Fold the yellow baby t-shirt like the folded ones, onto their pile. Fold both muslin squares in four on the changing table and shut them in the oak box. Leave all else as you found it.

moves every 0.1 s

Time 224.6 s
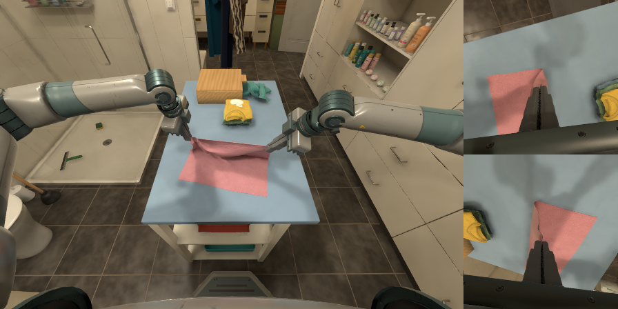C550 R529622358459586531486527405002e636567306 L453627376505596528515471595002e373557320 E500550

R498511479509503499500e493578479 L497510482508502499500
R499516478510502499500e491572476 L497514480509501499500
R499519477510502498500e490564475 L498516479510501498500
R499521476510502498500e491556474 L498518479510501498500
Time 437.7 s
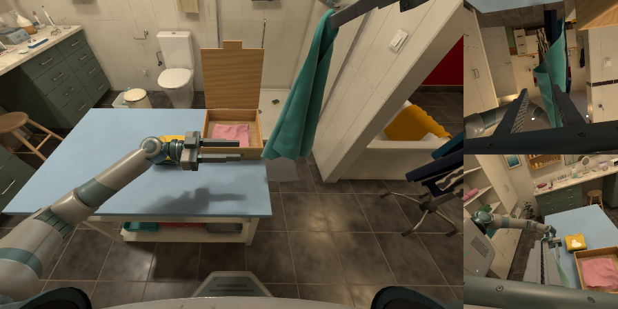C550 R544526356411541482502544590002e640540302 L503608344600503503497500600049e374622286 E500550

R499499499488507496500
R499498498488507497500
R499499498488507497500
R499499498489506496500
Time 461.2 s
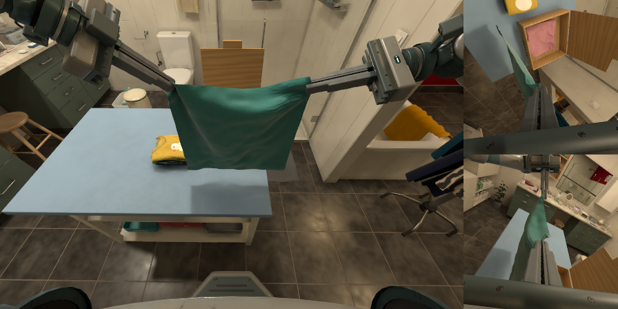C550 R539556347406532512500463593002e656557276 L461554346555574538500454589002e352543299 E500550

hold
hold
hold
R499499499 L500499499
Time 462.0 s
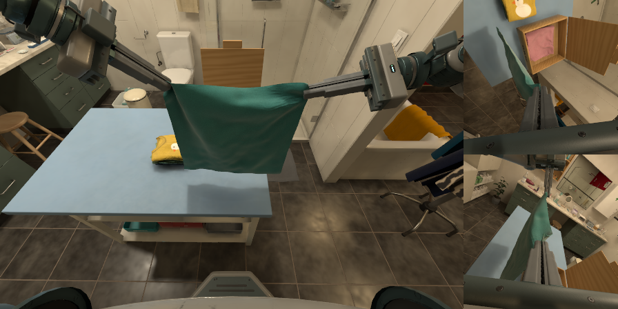C550 R539559347406531513499458591002e656558276 L459554347552575540499453588002e351542299 E500550

hold
hold
hold
L499499498
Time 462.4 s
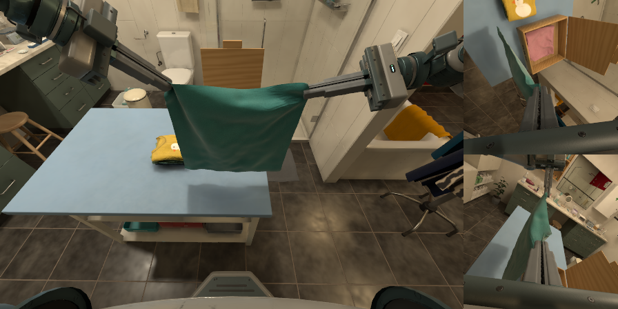C550 R539559347406531513499458591002e656558275 L460554347552575540499453588002e352542299 E500550

hold
hold
hold
hold
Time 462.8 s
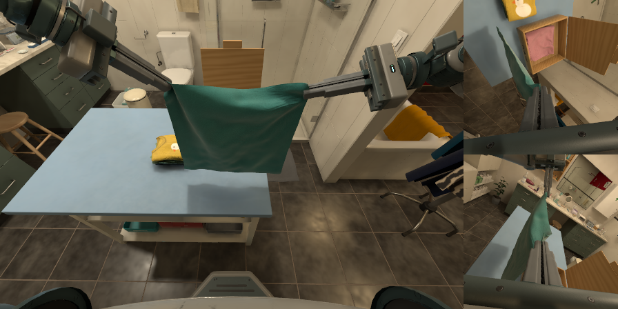C550 R539559347406531513499458591002e656558276 L460554346552575540499453588002e352542299 E500550

hold
hold
hold
hold
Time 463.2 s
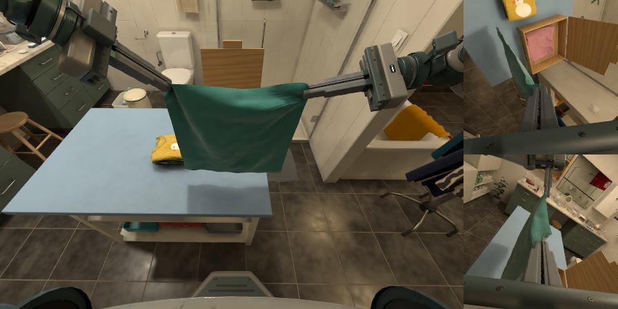C550 R539559347406531513499458591002e656558276 L460554346552575540499453588002e352542299 E500550

hold
hold
hold
hold
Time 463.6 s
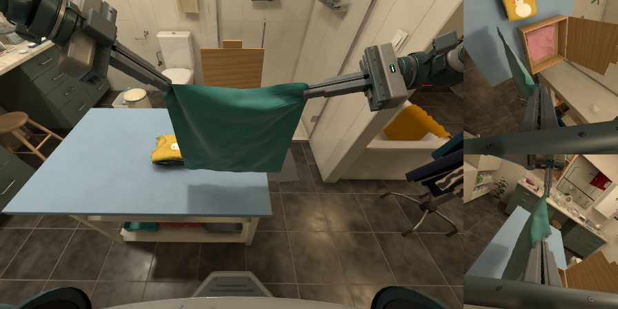C550 R539559347406531513499458591002e656558276 L460554346552575540499453588002e352542299 E500550

hold
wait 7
B500503500
B500509500
B500516500
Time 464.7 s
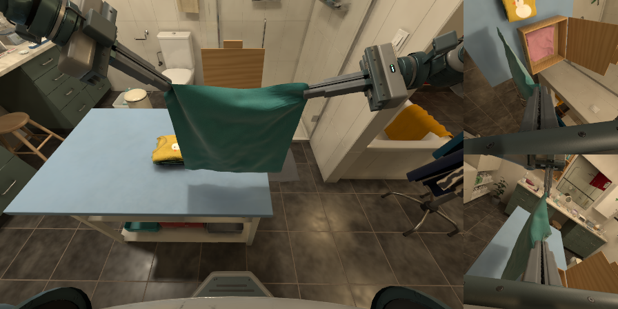C550 R539559347406531513499458591002e655558276 L459554346552575540499453588002e351542299 E500550

B500523500
B500530499
B500536499
B500542499
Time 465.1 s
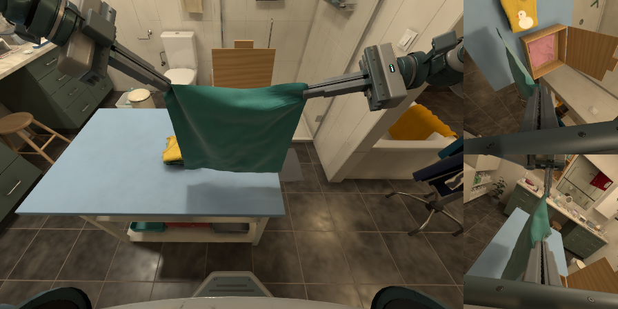C550 R539559347406531513499458591002e658558276 L459554346552575540499453588002e353542299 E500550

B500548500
B500554499
B500558499
B500563499
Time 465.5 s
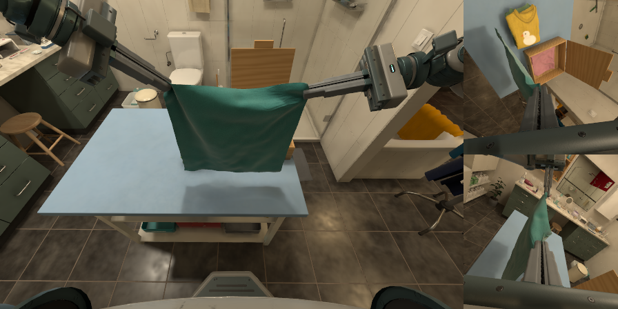C550 R539559347406531513499458591002e659558276 L459554346552575540499453588002e354542299 E500550

B500567500
B500570499
B500572499
B500575499
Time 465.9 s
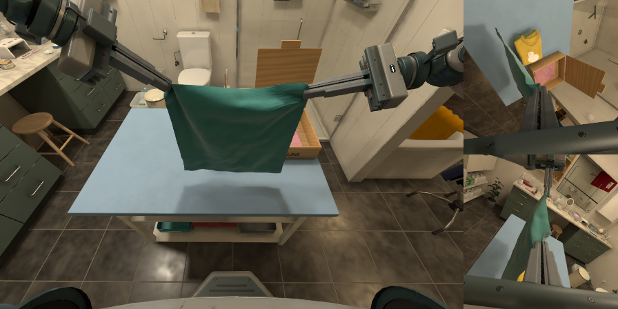C550 R539559347406531513499458591002e656558276 L460554346552575540499453588002e351542299 E500550

B500577499
B500578499
B500578499
B500577499
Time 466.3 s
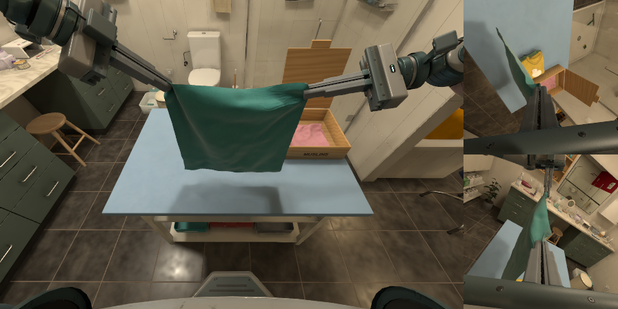C550 R539559347406531513499458591002e656558276 L460554346552575540499453588002e352542299 E500550

B500576499
B500574499
B500572499
B501569499
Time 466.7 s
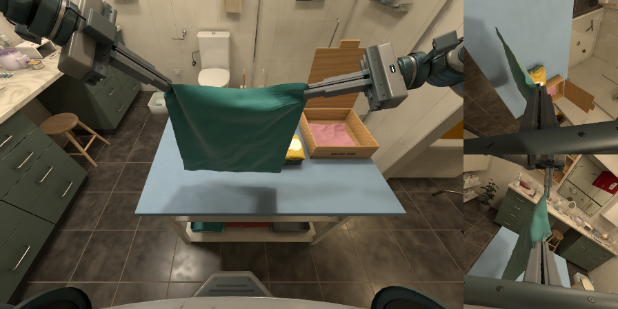C550 R539558347406531513499458591002e660558276 L460554346552575540499453588002e355542299 E500550

B501565499
B500561499
B500557499
L502498498 B500552499
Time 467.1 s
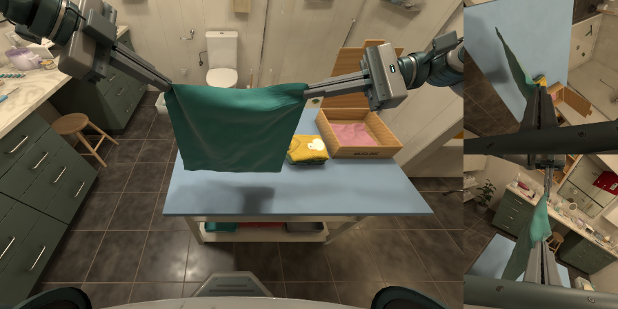C550 R539559347406531513499458591002e657558275 L460554346552575540499453589002e352542299 E500550

B500546499
B500540500
B500533500
B500527500
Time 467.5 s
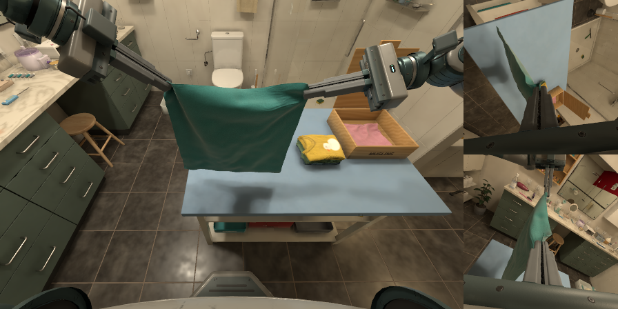C550 R539558347406532513499458591002e658558276 L460554346553575540499453588002e354542299 E500550

B500520499
B500514499
hold
B500503499
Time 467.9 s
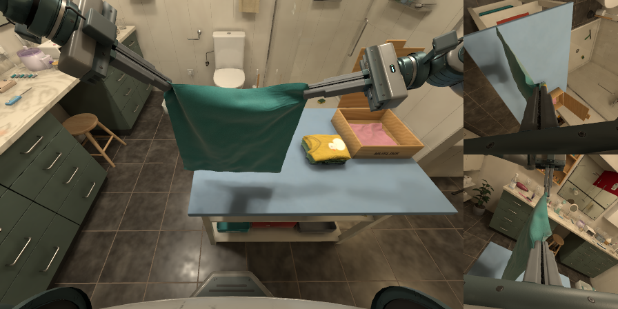C550 R539558347406532513499458591002e657558276 L460554346553575540499453588002e352542299 E500550

B500505496
B500510492
B500515488
B500520484
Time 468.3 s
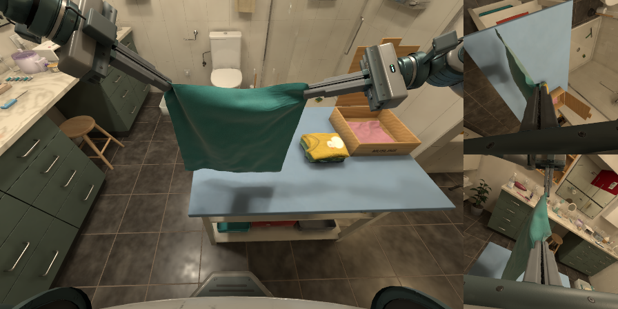C550 R539559347406531513499458591002e655558276 L460554346552575540499453588002e351542299 E500550

B500525480
B501529476
B501533472
B501538468
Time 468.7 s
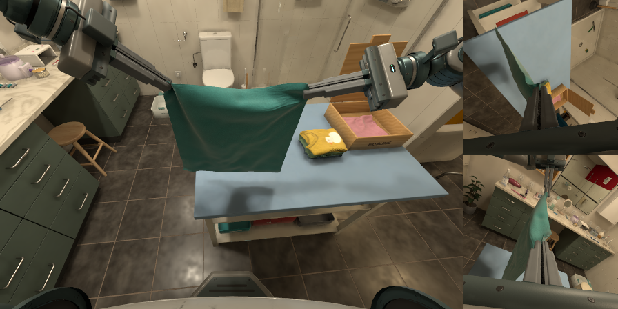C550 R539558347406531513499458591002e656558276 L460554347552575540499453588002e351542299 E500550

B501542465
B502546462
B502549459
B502553456
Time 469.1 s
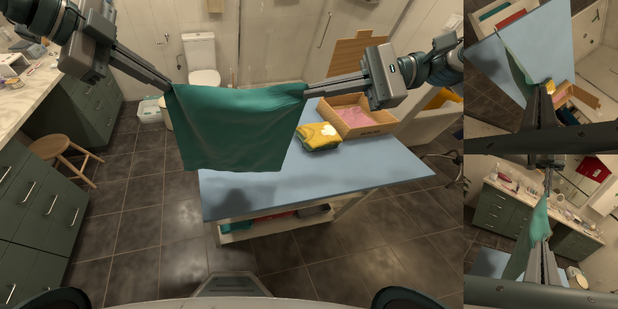C550 R539559347406531513499458591002e658558278 L460554347552575540499453588002e353542297 E500550

B502557453
B503561450
B503563448
B503566446
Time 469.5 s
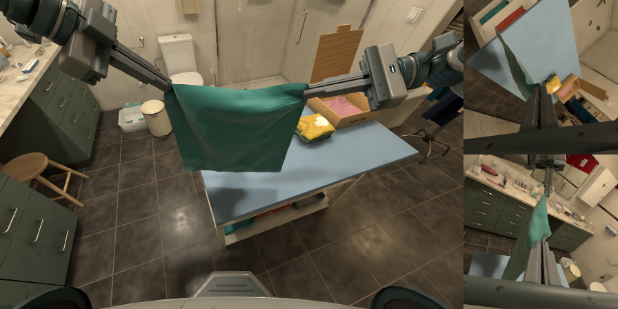C550 R539559347406531513499458591002e656558276 L460554347552575540499453588002e351542299 E500550

B504569443
B504571441
B504573439
B504575438
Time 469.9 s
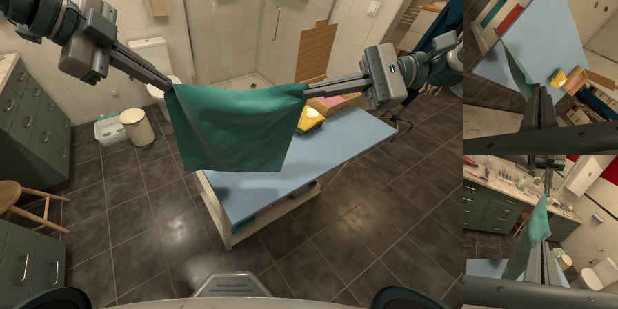C550 R539559347406531513499458591002e658558280 L460554347552575540499453588002e354542296 E500550

B505577436
B505578436
B505579435
B505579434
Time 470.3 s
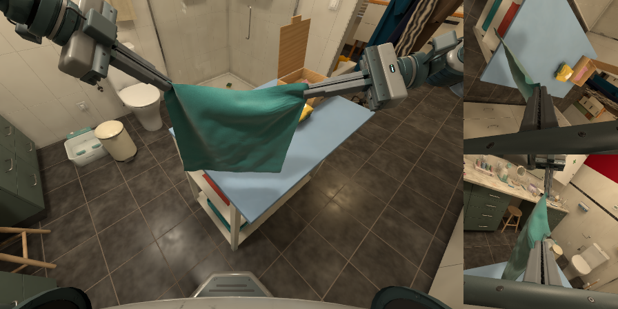C550 R539559348406531513499458591002e659558280 L460554347552575540499453588002e354542296 E500550

B505580433
B504580433
B504580433
B505580434
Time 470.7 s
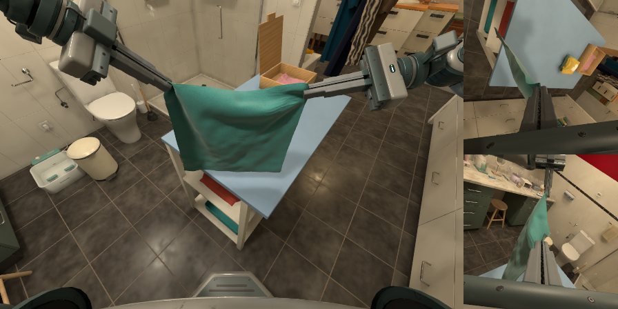C550 R539558347406531513499458591002e659558280 L460554347552575540499453588002e354542296 E500550

B505579435
B505578435
B505577436
B504576437
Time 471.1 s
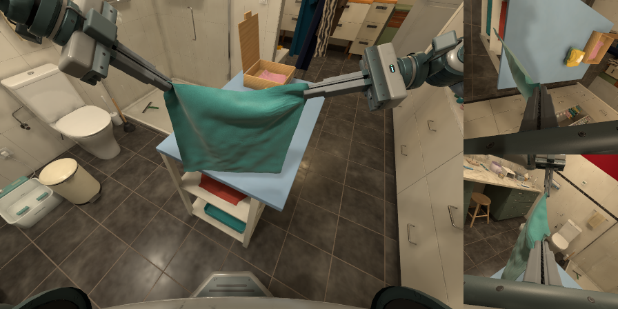C550 R539559348406531513499458591002e659558280 L460554347552575540499453588002e354542296 E500550

B504574439
B504571441
B504569443
B503566445
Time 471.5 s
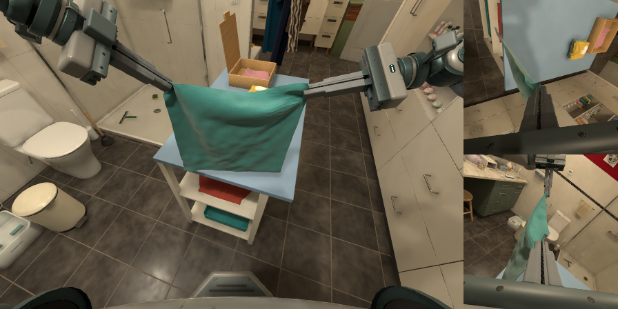C550 R539558347406531513499458591002e659558279 L460554347552575540499453588002e354542297 E500550

B503564447
B503561449
B503558452
B502554455
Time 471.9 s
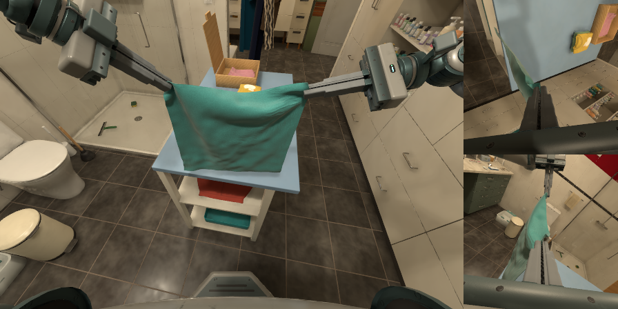C550 R539558347406531513499458591002e658558278 L460554347552575540499453588002e353542297 E500550

B502551458
B501547461
B501543464
B501538468
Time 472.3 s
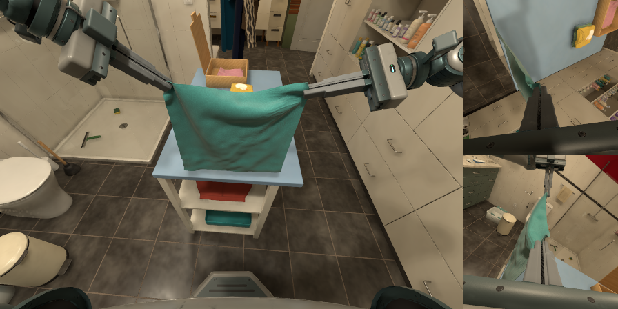C550 R539558347406531513499458591002e658558278 L460554347552575540499453588002e353542297 E500550

B501534472
B501530476
B501526479
B501521482
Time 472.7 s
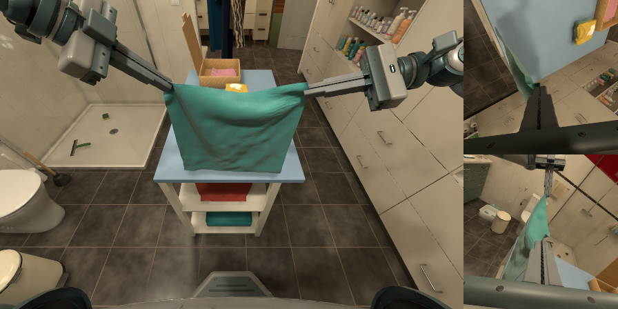C550 R539558347406531513499458591002e657558277 L460554347552575540499453588002e353542298 E500550

B500516486
B500511491
B500506495
hold
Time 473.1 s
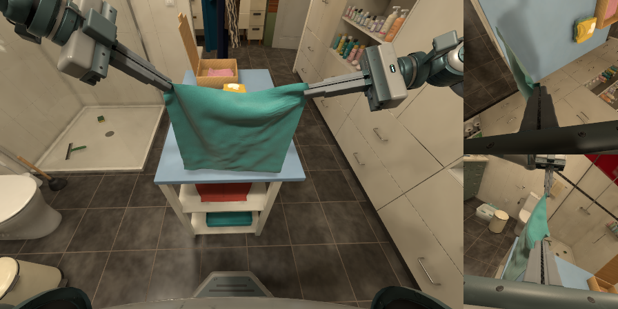C550 R539558347406531513499458591002e657558276 L460554346552575540499453588002e352542299 E500550

hold
hold
hold
hold
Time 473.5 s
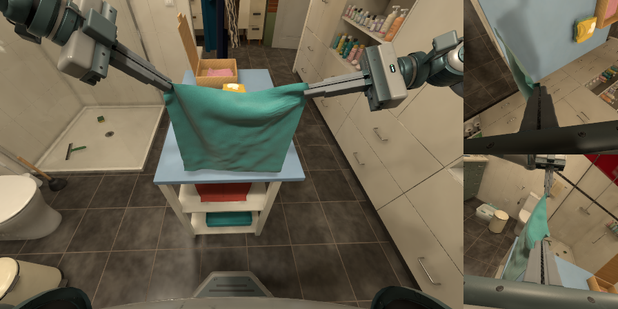C550 R539559347406531513499458591002e656558276 L460554346552575540499453588002e351542299 E500550

hold
hold
hold
hold
hold
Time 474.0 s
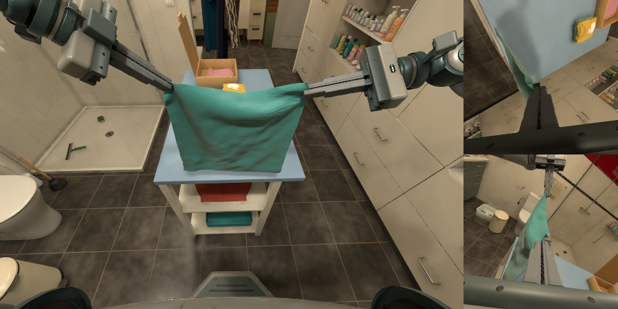C550 R539559347406531513499458591002e656558276 L460554346552575540499453588002e352542299 E500550

hold
hold
hold
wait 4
R498507496499500501500 L498508495499499501500
